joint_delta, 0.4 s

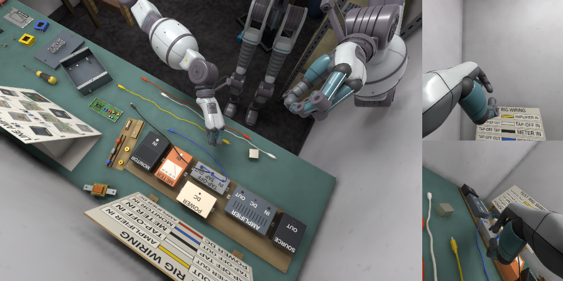R joints 51 49 -63 119 5 -44 45, 653 -82 896, 44 8 -89, 74 53 41, 5, tips 24 40 133, 26 77 135, 9 55 92. L joints 50 29 -23 134 10 -64 62, 688 70 1311, 68 -51 -52, -69 -21 -70, 5, tips 24 -40 133, 27 -77 135, 8 -54 93. Torso joints 528. Base. Camera 908 -16 1650, -32 -9 -94, -33 94 3

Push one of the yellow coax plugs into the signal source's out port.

R451490552505541469607499t500500500i500501500m500500500 L500500500500499500500501t500501500i500500500m501500500
